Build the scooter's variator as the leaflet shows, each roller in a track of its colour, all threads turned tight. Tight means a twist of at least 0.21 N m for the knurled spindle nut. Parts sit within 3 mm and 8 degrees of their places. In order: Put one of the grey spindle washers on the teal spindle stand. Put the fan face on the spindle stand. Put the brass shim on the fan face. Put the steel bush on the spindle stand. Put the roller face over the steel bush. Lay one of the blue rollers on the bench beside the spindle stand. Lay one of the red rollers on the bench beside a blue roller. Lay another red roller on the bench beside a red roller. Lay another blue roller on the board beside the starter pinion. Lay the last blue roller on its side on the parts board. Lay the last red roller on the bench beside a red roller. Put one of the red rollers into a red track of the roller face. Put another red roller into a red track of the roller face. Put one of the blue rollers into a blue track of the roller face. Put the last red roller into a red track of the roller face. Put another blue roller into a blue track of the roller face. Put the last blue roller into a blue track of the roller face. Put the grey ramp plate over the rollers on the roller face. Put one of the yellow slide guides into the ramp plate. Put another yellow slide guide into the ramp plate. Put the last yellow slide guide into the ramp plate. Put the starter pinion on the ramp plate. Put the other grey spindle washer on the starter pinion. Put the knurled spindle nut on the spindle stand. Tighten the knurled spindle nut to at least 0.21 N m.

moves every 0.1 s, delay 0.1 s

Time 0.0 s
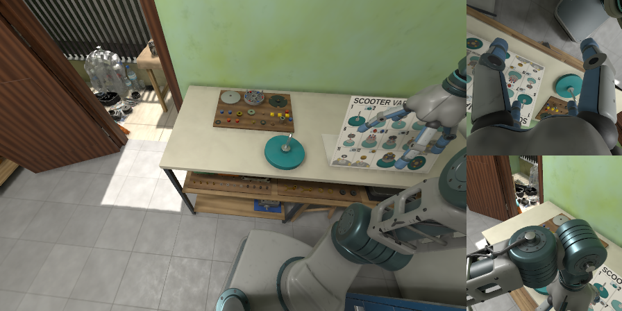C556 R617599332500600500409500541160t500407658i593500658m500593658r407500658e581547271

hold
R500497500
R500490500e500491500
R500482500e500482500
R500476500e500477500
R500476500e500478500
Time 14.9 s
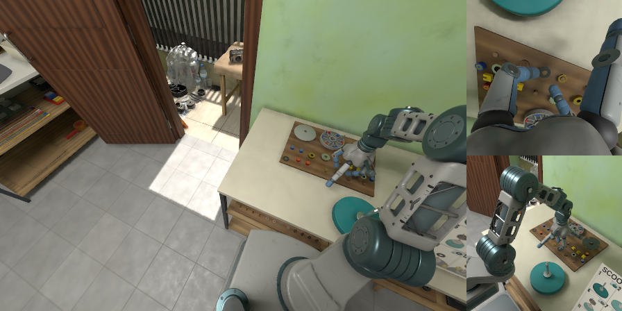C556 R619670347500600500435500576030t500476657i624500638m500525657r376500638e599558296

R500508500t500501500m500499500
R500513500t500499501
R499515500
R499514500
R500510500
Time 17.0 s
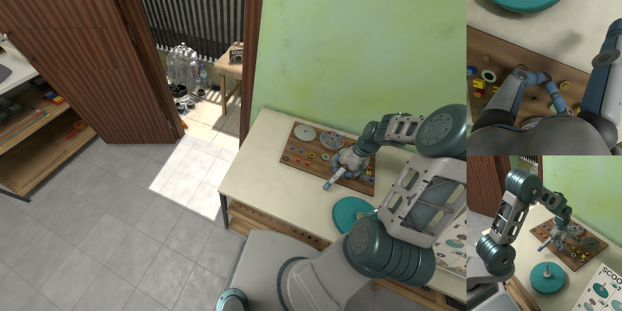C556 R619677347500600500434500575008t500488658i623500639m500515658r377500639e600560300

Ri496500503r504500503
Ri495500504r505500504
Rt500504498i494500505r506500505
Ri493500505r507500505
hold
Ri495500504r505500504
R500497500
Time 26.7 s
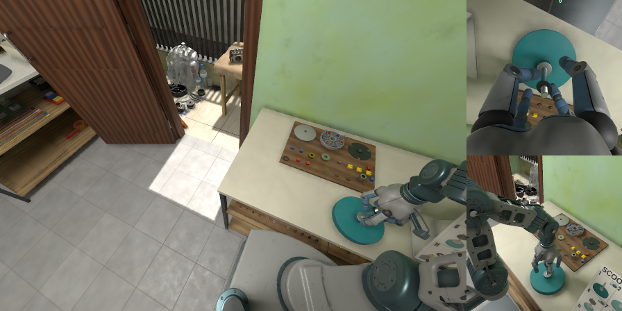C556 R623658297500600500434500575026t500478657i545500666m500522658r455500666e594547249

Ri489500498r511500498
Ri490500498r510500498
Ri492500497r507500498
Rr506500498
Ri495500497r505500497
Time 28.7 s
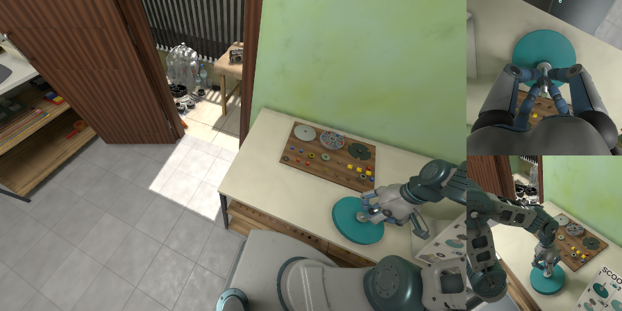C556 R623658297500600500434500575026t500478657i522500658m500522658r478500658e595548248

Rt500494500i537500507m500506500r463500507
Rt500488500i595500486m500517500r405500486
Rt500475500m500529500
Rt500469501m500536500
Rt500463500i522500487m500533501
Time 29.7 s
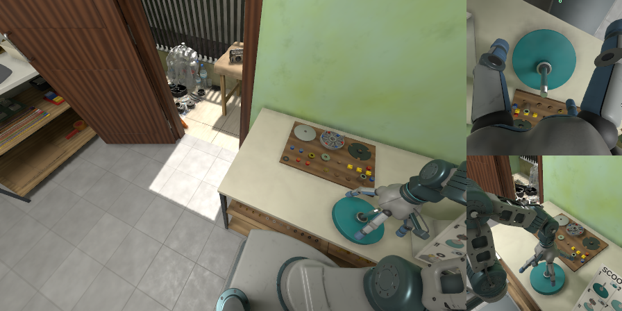C556 R623658297500600500434500575160t500406658i624500638m500589658r377500639e594548248

Rm500504499
Ri496500504r503500503
Ri486500511r513500510
Ri478500515r522500515
Ri479500513r521500513
Ri481500510r519500510
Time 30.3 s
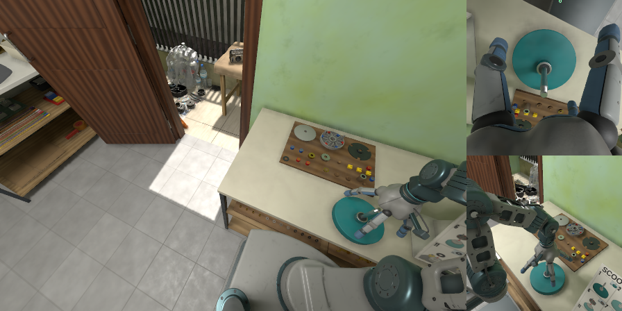C556 R623658297500600500434500575160t500406658i605500652m500593658r395500652e594548248

hold
hold
hold
R500493500t500506500i493500500m500494500r507500500
R500485500t500512500i488500500m500488500r512500500
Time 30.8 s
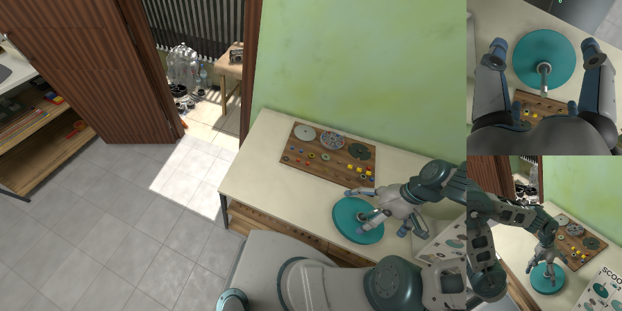C556 R623657297500600500434500575160t500408658i592500658m500592658r408500658e594547247

R500472500i489500500m500488500r512500500
R500463500t500510500i489500500m500489500r511500500
R500457501t500502500i496500501m500497501r504500501
R499458505t500513501i480500502m500481502r520500502
R495471522499501500500t500503499i497500499m500497499r504500499
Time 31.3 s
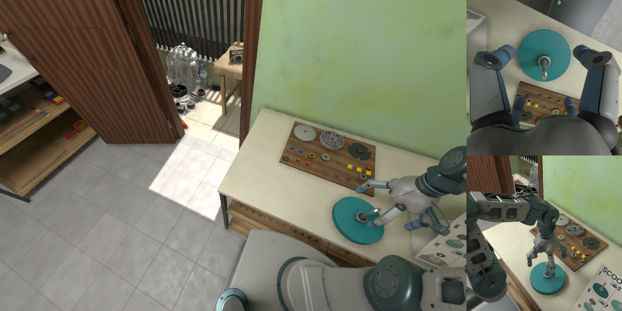C556 R623640298501600501434500575139t500421658i578500658m500578658r422500658e589547239

R490486541t500502499
R488502554499501501500t500504500i495500500m500495500r505500500
R487512557t500501500i502500500m500502500r497500500
R486518558501501500500t500499500i502500500m500502500
R486519560501502499500i504500499m500504499r495500499
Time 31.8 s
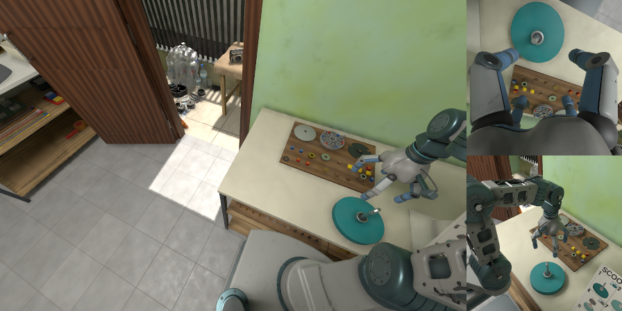C556 R617638321500600499435500576125t500428658i571500658m500571659r429500658e593548261

R486519560
R486519560501501500500
R486519559501501500500
R486519560501502500500
R486520560
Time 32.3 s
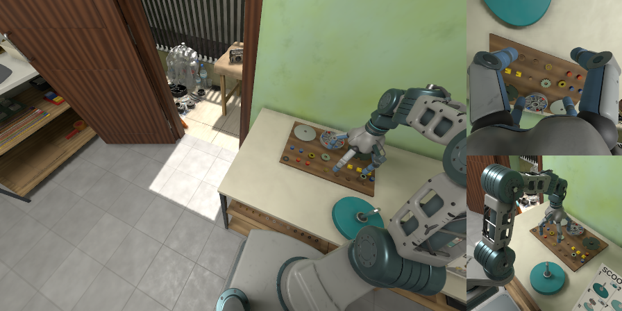C556 R610648352500600499437501578130t500425658i574500658m500574658r425500657e594555292

R486520560e496526552
R487519560501501499500
R487519559501502499500
R486520560
R486520559501501500500
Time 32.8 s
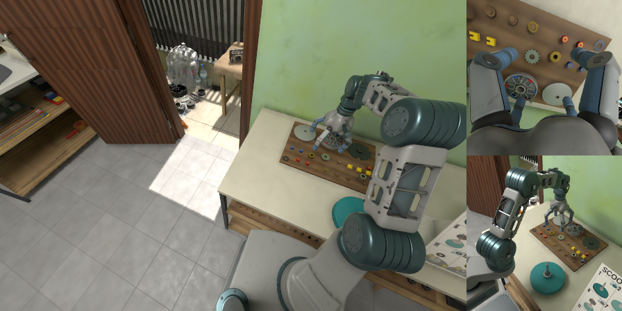C556 R602659387500600499440501580130t500425658i574500658m500574658r425500657e590571320

R488518554501501500500
R490517548502501500500
R492518537502501499500
R495519525
R498516513
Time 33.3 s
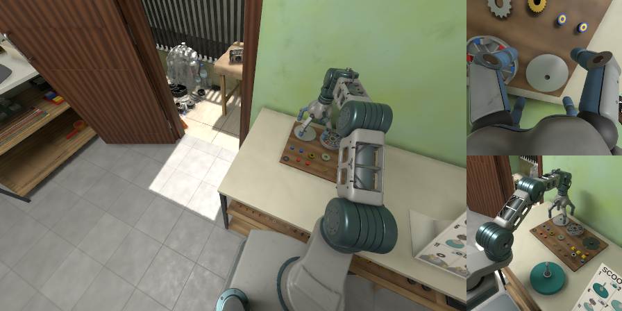C556 R596668407500600499441501581130t500425658i574500658m500574658r425500657e583591339

R501511505
R501505501
R500502500
hold
hold
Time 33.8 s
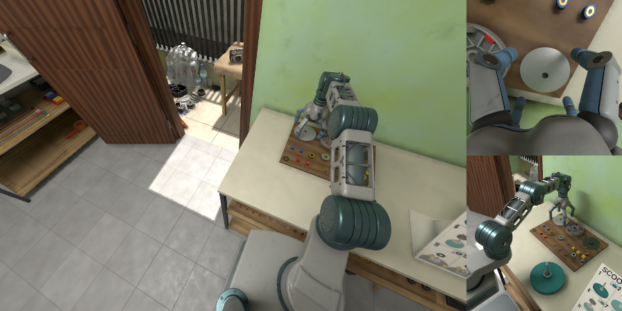C556 R596672410500600500441500581130t500425658i574500658m500574658r425500657e583593340

hold
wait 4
R499505500
R499511499
R499516499
R499516500
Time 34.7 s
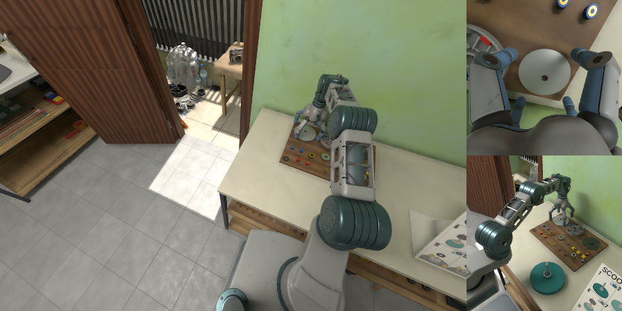C556 R596676410500600500441500581130t500425658i574500658m500574658r425500657e583594340

R499513500
R500509500
hold
hold
hold
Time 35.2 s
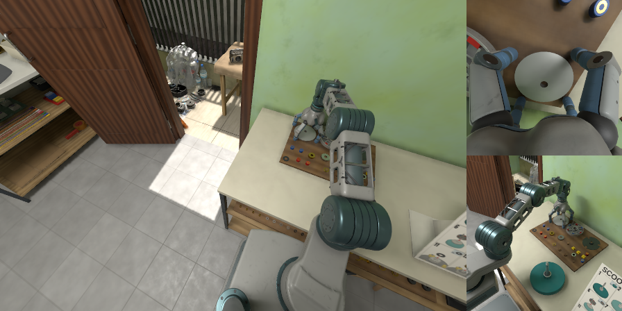C556 R596680410500600500441500581130t500426658i574500658m500574658r425500657e583596341

hold
Rt500504500i495500500m500495500r505500500
hold
Rt500504500i495500500m500495500r505500500
Rt500504500i495500500m500495500r505500500
Rt500504500i495500500m500495500r505500500
Rt500504500i495500500m500495500r505500500
Rt500504500i495500500m500495500r505500500
